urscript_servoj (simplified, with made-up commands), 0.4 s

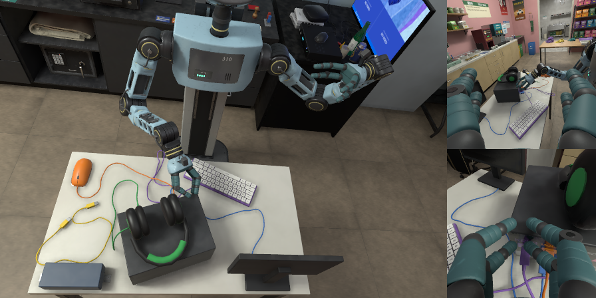R joints 12 19 -26 121 20 -63 96, 533 -63 142, 73 44 -52, 52 -86 0, 12, tips 18 -14 131, 19 14 131, -19 10 130, -19 -14 131. L joints 5 51 62 115 -41 95 -121, 289 339 486, 40 -91 -7, -91 -39 -15, 112, tips 19 66 131, 19 -66 131, -19 -66 131, -19 66 131. Torso joints 686. Base. Camera 982 -114 1084, -56 15 -82, 2 99 17
right: servoj([0.2050, 0.3266, -0.4486, 2.1037, 0.3483, -1.0922, 1.6717])
right: rq_move(229)
right: set_thumb([0.018, -0.014, 0.131])
right: set_index([0.019, 0.014, 0.131])
right: set_middle([-0.019, 0.010, 0.130])
right: set_ring([-0.019, -0.014, 0.131])
left: servoj([0.0945, 0.8969, 1.0864, 2.0068, -0.7104, 1.6577, -2.1032])
left: rq_move(0)
left: set_thumb([0.019, 0.066, 0.131])
left: set_index([0.019, -0.066, 0.131])
left: set_middle([-0.019, -0.066, 0.131])
left: set_ring([-0.019, 0.066, 0.131])
set_torso([0.686])
set_base([0.000, 0.000, 0.0000])

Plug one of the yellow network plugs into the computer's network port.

right: servoj([0.2446, 0.2898, -0.4857, 2.0489, 0.3028, -1.0606, 1.7011])
right: set_thumb([0.019, -0.014, 0.131])
right: set_index([0.019, 0.013, 0.131])
right: set_middle([-0.019, 0.026, 0.136])
left: servoj([0.0957, 0.9020, 1.0770, 1.9961, -0.7128, 1.6562, -2.1106])
set_torso([0.685])
set_base([0.000, 0.000, 0.0002])
